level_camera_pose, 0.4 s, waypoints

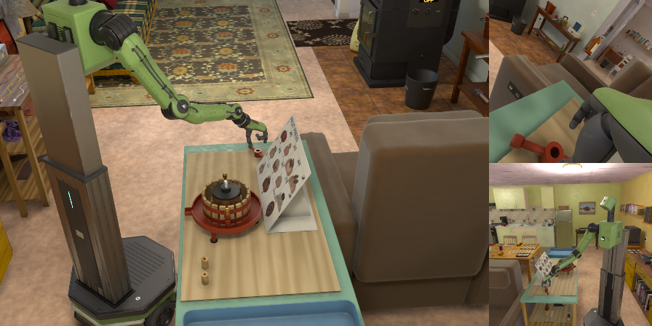R 42 1213 1922, 8 100 0, 93 -8 35, 34, tips 15 13 125, 15 80 126, 7 44 74, -10 40 66. Base. Camera 1292, -1 57 82, 100 1 0
R511803731508600500593492535034t500500500i500500500m500500500r500500500 B500500500

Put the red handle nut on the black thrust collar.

R511815731506600502593493536034m499500499
